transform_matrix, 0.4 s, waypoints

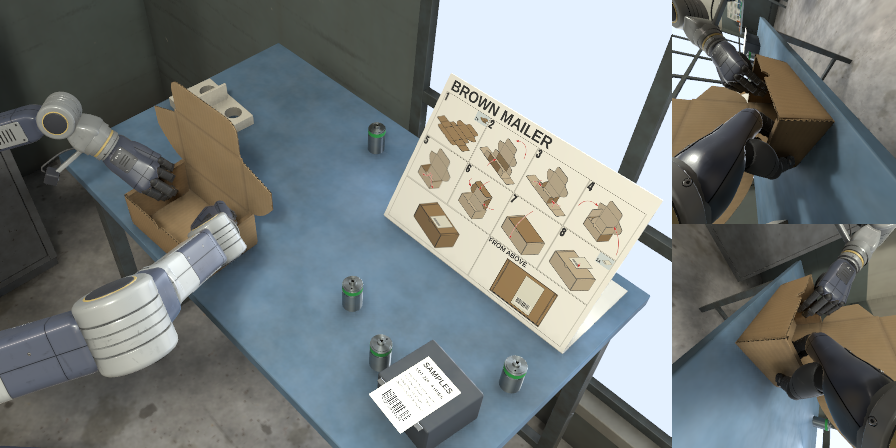R 623 -97 843, 52 2 -85, -4 100 0, 5, tips 15 43 122, 23 63 123, 6 62 124, -10 44 56, -22 42 51. L 613 104 842, 57 2 -82, -4 100 -1, 7, tips 14 -33 125, 24 -54 126, 6 -55 125, -10 -40 62, -21 -39 59. Base. Camera 187 -861 1864, 45 50 -75, 74 -67 0
right matrix: -0.852 -0.041 0.522 0.623 -0.036 0.999 0.019 -0.097 -0.522 -0.003 -0.853 0.843; gripper: 0.005; thumb: 0.015 0.043 0.122; index: 0.023 0.063 0.123; middle: 0.006 0.062 0.124; ring: -0.010 0.044 0.056; little: -0.022 0.042 0.051
left matrix: -0.823 -0.044 0.567 0.613 -0.042 0.999 0.017 0.104 -0.567 -0.010 -0.824 0.842; gripper: 0.007; thumb: 0.014 -0.033 0.125; index: 0.024 -0.054 0.126; middle: 0.006 -0.055 0.125; ring: -0.010 -0.040 0.062; little: -0.021 -0.039 0.059
base: 0.000 0.000 0.000

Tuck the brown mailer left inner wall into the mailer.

right matrix: -0.854 -0.032 0.520 0.631 -0.028 0.999 0.015 -0.077 -0.520 -0.002 -0.854 0.841; gripper: 0.000; thumb: 0.017 0.056 0.117; index: 0.023 0.064 0.123; middle: 0.006 0.057 0.122; ring: -0.010 0.043 0.055
left matrix: -0.855 -0.034 0.517 0.623 -0.030 0.999 0.016 0.120 -0.518 -0.001 -0.856 0.842; gripper: 0.000; thumb: 0.017 -0.054 0.118; index: 0.022 -0.048 0.122; middle: 0.005 -0.049 0.121; ring: -0.010 -0.041 0.060; little: -0.020 -0.039 0.056
base: 0.000 0.000 0.001
